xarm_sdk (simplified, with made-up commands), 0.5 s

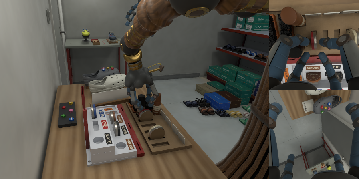R 591 -475 415, 37 -17 -91, 67 -63 39, 195, tips 0 -110 179, 109 0 179, 0 109 179, -109 0 179. L 575 -25 112, -25 -7 -97, -81 55 17, 42, tips 0 31 179, 31 0 178, 0 -31 178, -31 0 179. Camera 646 774 531, -3 -91 -40, -100 2 3
right.set_servo_cartesian([591.2, -475.2, 414.5, 157.1, -7.1, 49.5])
right.set_gripper_position(850)
right.move_thumb(0.0, -109.6, 178.9)
right.move_index(109.4, 0.0, 179.0)
right.move_middle(0.0, 109.4, 179.0)
right.move_ring(-109.4, 0.0, 179.0)
left.set_servo_cartesian([574.8, -25.4, 111.6, 169.8, -11.3, -122.1])
left.set_gripper_position(183)
left.move_thumb(0.0, 30.9, 178.5)
left.move_index(31.1, 0.2, 178.5)
left.move_middle(0.5, -30.7, 178.3)
left.move_ring(-31.0, -0.1, 178.6)

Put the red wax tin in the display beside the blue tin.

right.set_servo_cartesian([591.2, -474.7, 414.7, 157.1, -7.1, 49.6])
left.set_servo_cartesian([571.5, -27.3, 103.1, 168.7, -11.1, -118.9])
left.move_thumb(0.0, 30.6, 178.5)
left.move_index(31.0, 0.0, 178.4)
left.move_middle(0.4, -30.8, 178.3)
left.move_ring(-30.9, 0.2, 178.5)
